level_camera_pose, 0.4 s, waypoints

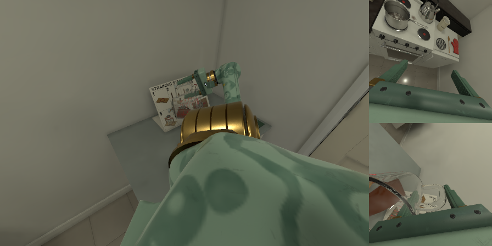R -3 330 615, -90 42 10, -43 -90 2, 66. L -364 120 -466, -73 67 -11, -47 -37 80, 110. Base. Head -77 41. Camera 693, 0 66 75, 100 0 0
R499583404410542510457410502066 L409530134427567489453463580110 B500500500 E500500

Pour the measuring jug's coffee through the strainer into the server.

R505579403405530510469405501056 L409530133427567489453463580110
